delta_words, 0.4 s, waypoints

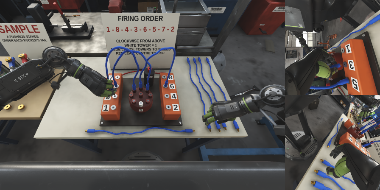R 320 517 187, 1 100 1, -100 1 0, 40, tips 15 19 124, 24 74 125, 6 74 125, -10 40 66, -21 39 59. L -135 428 302, 53 76 38, -58 0 82, 4, tips 18 -35 124, 24 -58 126, 6 -51 126, -10 -44 55, -22 -42 50. Base. Head 0 57. Camera 1428, 0 84 54, 100 0 0

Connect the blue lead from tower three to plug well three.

R right 0 tipaway 0t500500500i500501500m500500500r500500500l500500500 L left 1 down 5 away 1 tipleft 1 close 4t505452470i494526487m497526482r500501501l500500500 B500500500
